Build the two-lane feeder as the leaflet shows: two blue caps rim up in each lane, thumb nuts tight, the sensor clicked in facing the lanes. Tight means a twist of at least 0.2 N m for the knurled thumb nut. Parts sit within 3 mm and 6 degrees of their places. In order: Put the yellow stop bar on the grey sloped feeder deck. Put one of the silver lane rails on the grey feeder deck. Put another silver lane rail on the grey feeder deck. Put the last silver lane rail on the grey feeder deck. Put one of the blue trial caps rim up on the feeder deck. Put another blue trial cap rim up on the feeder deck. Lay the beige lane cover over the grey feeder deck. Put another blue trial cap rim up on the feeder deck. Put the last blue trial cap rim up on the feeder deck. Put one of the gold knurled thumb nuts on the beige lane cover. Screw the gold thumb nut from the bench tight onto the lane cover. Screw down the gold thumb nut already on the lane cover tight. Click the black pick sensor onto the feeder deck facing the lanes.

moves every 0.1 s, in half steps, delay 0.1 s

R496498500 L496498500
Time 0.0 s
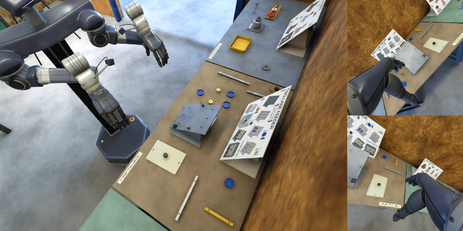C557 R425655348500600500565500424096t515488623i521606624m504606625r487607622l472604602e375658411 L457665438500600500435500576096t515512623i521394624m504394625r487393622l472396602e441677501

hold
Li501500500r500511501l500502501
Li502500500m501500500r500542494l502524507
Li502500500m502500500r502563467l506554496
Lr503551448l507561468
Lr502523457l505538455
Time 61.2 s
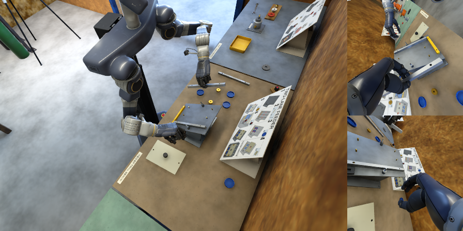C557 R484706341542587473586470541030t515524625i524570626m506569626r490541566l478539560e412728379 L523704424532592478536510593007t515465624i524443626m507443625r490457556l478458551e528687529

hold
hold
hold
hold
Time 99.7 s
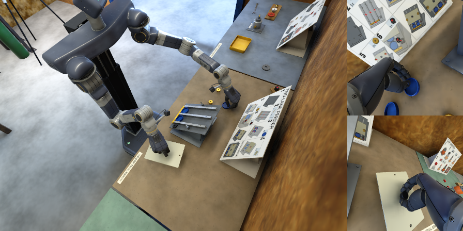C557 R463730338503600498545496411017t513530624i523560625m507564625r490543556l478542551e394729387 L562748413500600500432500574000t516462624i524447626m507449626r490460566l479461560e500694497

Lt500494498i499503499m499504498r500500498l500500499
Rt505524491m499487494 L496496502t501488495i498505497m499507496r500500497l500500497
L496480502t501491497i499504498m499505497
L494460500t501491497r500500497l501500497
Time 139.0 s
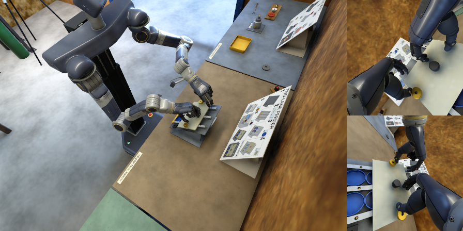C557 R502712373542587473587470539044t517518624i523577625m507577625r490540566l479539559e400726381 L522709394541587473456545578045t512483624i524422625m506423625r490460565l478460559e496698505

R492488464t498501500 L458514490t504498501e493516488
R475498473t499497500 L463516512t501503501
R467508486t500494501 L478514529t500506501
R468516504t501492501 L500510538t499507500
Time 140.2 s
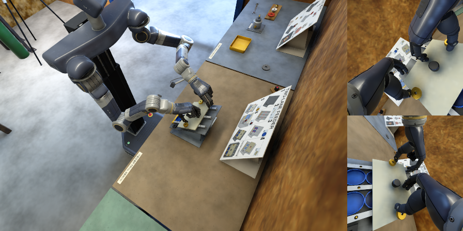C557 R503712373542587473587470539047t521515624i523577625m507577625r490540566l479539559e402725379 L521709393542587473456545578047t508485624i524422625m506423625r490460566l479461560e497697503

R492490464t495504500 L460512490t507499500
R476500469t494500500 L461520512t508502501
R465510480t494496500 L473520527t508507501
R466516498t496491501 L496514536t504511501
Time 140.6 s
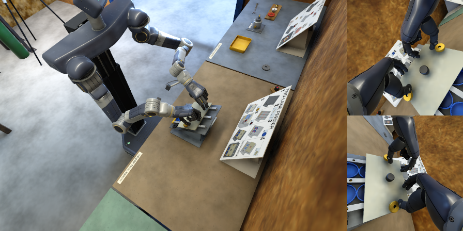C557 R500711366543586473587469539036t513526623i523577625m507577625r490540566l479539559e400725379 L514712394541587473457545578039t519476624i524422625m506423625r490460566l479461560e494701504

R473520519t500488501 L514506537t500511501
R486518533t504488501 L529496528t496510501
R500512540t508492501 L535488516t493506501
R516504537t510499501 L536482498e520474497
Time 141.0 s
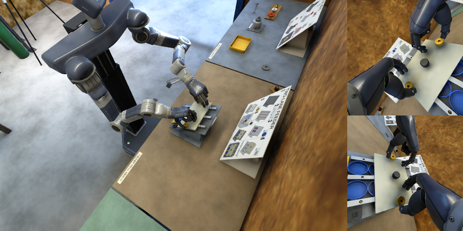C557 R496714369542586472587470539052t508510624i523577625m507577625r490540566l479539559e397727381 L517712398541587473456545578054t524492625i524422625m506423625r490460566l479461560e492701508

R529494528t509505501 L529480482500500498500t491494500
R534486508t506511500 L510484468t493488500
R529482488t501513500 L488494463t498486499
R510482468t497512499 L469504472t502487499
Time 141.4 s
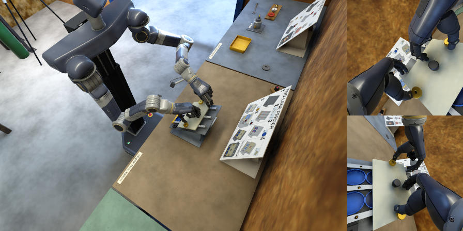C557 R503712373542587473587470539049t522513624i523577625m507577625r490540566l479539559e402725380 L521710394542587473456545578052t508489624i524422625m506423625r490460566l479461560e497697503

R492488460t495507499 L459512486t506490500
R476500469t495502500 L460518508t508496500
R465510482t494496501 L473520527t509503501e481518525
R464516502t495491501 L496514536t506508502e486508537
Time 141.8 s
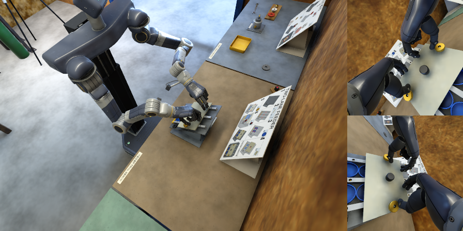C557 R500711366543586473587469539035t514527623i523577625m507577625r490540566l479539559e400725379 L515712394542587473457545578034t516471622i524422625m506423625r490460566l479461560e494701504

R471520516t499487502 L512506537t502513502e490500536
R483516519t503488501 L515504527t496514502
Rt507492501 L511502517t492515502
Rt508497501 Lt491511501
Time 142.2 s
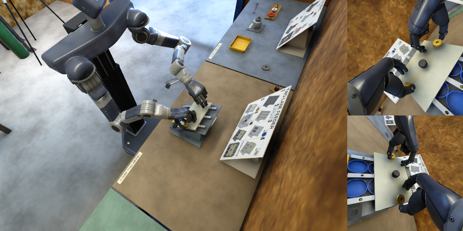C557 R495714368542586473587470539050t512512624i523577625m507577625r490540566l479539559e396727381 L515713398542587473457545578048t523485625i524422625m506423625r490460566l479461560e493701508

Lt490506500
Rt504502500 Lt491501499
Rt503505500 Lt497496499
R500500508t502506500 L504496502t501494500
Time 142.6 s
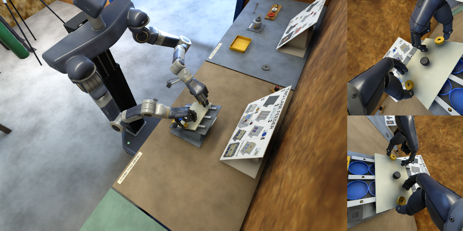C557 R496714368542587473587470539052t516510625i523577625m507577625r490540566l479539559e396727382 L517713399542587473456545578053t512490624i524422625m506423625r490460566l479461560e493701509

R503504522t502507500 L518490505t503494500
R510502531t501508499 L528484497t502493500
R522496529t501510499 L529480486t501491500
R531488514t500510499 L514482471t501490500
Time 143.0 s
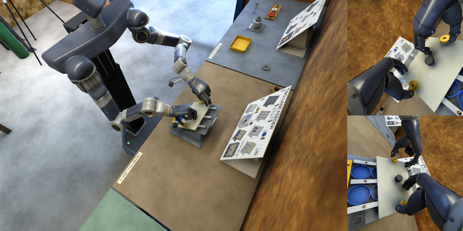C557 R497715373542587473587470539051t518511625i523577625m507577625r490540566l479539559e397727382 L521711398542587473456545578053t514490624i524422625m506423625r490460566l479461560e494699509

R530480492t498509499 L494488462t502490499
R517482475t498503500 L476500467e508500466
R500486466t498499500 L463510482t502498500e497510480
R484494469t498496501 L462514502t501503500e488518497
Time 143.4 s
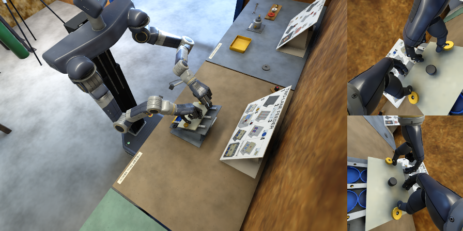C557 R503711369542587473587470539041t516521624i523577625m507577625r490540566l479539559e402724378 L518711391542587473457545578042t515479624i524422625m506423625r490460566l479461560e496698502

R471504478t498494501 L471516522t500505501e483520517
R466514492t499492501 L488514533t499508501
R467520510t501490501 L508506536t497509501
R479518527t503491501 L522498531t495508500
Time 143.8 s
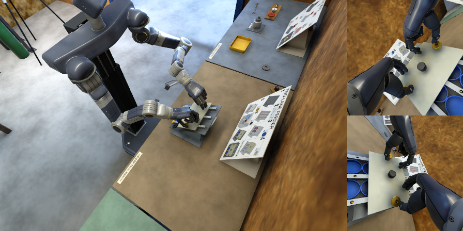C557 R497713366542586473587470539045t510517624i523577625m507577625r490540566l479539559e398727380 L515713396542587473457545578045t520482624i524422625m506423625r490460566l479461560e493701507

R494514538t505495500 L535490522t493505500
R510506537t507499500 L538484506t491501500
R524498531t507503500 L533480488t492495500
R531488516t505508500 L516482471t495492499
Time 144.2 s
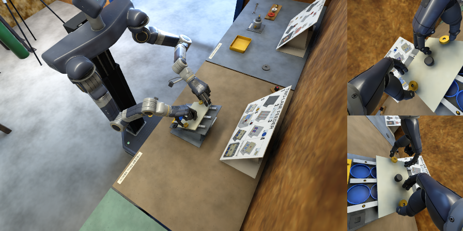C557 R498715373542587473587470539057t517505624i523577625m507577625r490540566l479539559e398727382 L521711398542587473456545578053t512491624i524422625m506423625r490460566l479461560e495698508

R530480496t501511500 L496488464t499493499e518486463
R519480477t497511500e522482471 L478500469t502494500e508498468
R504484464t494508500e509488474 L465510482e497512480
R484496463t493504500 L460516500t506499501
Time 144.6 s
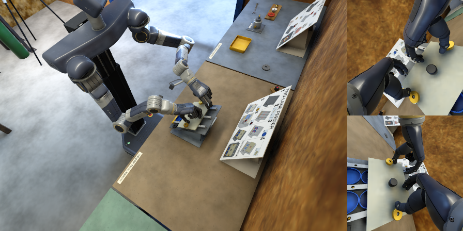C557 R503711370542587473587470539042t521520624i523577625m507577625r490540566l479539559e402724377 L519710392542587473457545578041t509479623i524422625m506423625r490460566l479461560e497697502

R469506472t492499500 L467520518t507504501
R465514488t493494500 L484518531t507509501
R468520508t497489501 L506512538t503514502
R479518525t501488501 L522502535t498515501
